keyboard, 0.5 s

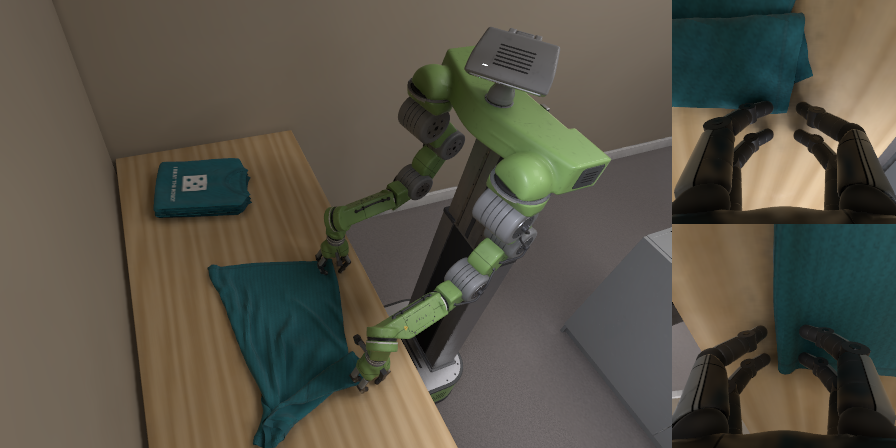R 94 1281 954, 0 100 0, -98 0 -22, 35, tips 19 -26 147, 18 25 147, -18 25 147, -18 -25 147. L 204 1281 548, 0 100 0, 84 0 55, 24, tips 18 20 147, 18 -20 147, -18 -20 146, -18 20 146. Base. Camera 2100, 6 74 67, 100 -8 0

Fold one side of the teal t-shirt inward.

R> f5 x1 thumb 0 1 0 index 0 -2 0 middle 0 -1 0 ring 0 1 0 L> f3 s1 x1 thumb 0 -2 -1 middle 0 2 0 ring 0 -2 0
